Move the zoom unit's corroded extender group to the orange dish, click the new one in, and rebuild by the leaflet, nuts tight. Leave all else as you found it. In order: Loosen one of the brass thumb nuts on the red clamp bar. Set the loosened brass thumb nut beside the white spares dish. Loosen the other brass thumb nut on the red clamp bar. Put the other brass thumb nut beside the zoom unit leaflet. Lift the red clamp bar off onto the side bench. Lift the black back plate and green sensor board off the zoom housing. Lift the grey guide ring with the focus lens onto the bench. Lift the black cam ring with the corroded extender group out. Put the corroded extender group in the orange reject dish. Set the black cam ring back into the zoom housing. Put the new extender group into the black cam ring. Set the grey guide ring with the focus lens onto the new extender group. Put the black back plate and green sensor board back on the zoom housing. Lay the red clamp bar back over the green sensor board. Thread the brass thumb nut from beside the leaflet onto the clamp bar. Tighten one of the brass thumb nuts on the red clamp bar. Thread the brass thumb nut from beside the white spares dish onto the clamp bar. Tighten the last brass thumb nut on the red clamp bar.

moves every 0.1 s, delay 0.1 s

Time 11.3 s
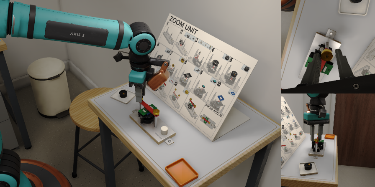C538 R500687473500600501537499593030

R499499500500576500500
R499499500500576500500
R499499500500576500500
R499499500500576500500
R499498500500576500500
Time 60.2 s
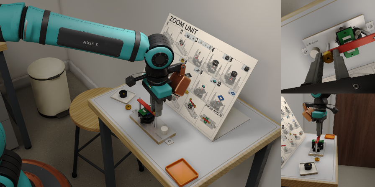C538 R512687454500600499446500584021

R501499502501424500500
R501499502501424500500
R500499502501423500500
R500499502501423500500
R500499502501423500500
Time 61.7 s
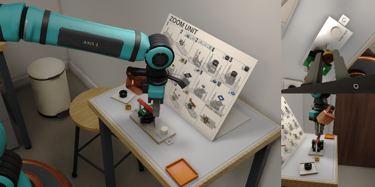C538 R513687454500600500488500401021

R499499500
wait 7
R499499500500504500510
R499499501500522500509
R499499502500544500500
R499498502500561500500
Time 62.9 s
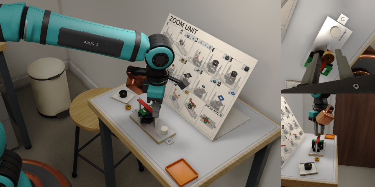C538 R513687454500600500483500402030

R499498501500570500500
R499498500500574500500
R498499500500575499500
R498499500500576499500
R498499500500576499500
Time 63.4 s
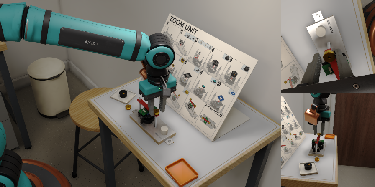C538 R513687454500600500407500463030

R499498500501576499500
R499498500501576500500
R499498500500576500500
R499499500500577500500
R499499500500577500500
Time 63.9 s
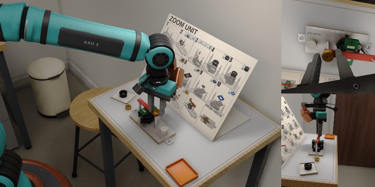C538 R513687454500600500415500552030

R498499500500576500500
R498499500500576500500
R499499500499576500500
R499499500499576500500
R499498500499576500500
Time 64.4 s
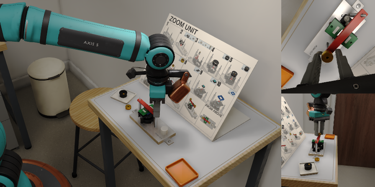C538 R513687454500600500513500599030

R499498500500576500500
R499498500500576500500
R499499500500576500500
R499499500500576500500
R498499500500577500500
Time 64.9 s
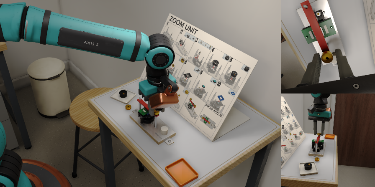C538 R513687454500600501588500548030

R498499500500577500500
R499499500500576500500
R499498500500576500500
R499498500500576500500
R499498500500574500500
